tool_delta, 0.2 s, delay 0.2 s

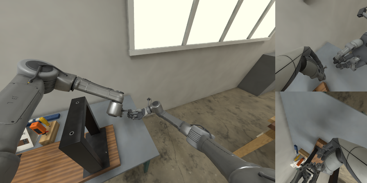R -68 605 486, -96 -21 -20, -22 97 2, 16, tips 16 35 134, 25 67 135, 7 67 135, -11 43 71. L -132 591 471, 1 100 7, 19 7 -98, 0, tips 19 -44 123, 19 -58 124, 7 -48 67, -12 -47 60. Base. Head -2 37. Camera 1489, 0 61 79, 100 0 0

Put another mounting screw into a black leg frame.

R502501513504494500503t499498500i500501500m500501500r500500500 L500500500500500500501t499494497i501507497m500500501r500500500 B500500500
